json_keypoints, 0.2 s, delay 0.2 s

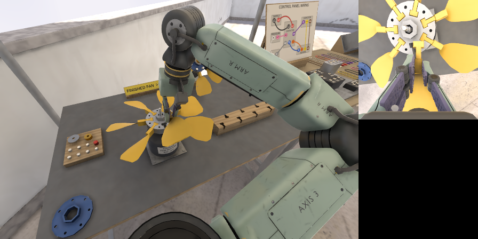R 592 -4 251, 9 14 -99, 14 -98 -13, 13. Base. Camera 238 -6 559, 73 -5 -69, -7 -100 0
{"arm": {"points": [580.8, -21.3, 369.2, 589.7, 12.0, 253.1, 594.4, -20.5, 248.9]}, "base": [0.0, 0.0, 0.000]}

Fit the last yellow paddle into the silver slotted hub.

{"arm": {"points": [580.5, -11.1, 344.5, 583.3, 20.9, 228.1, 591.4, -4.9, 224.4]}, "base": [0.1, -0.1, 0.000]}
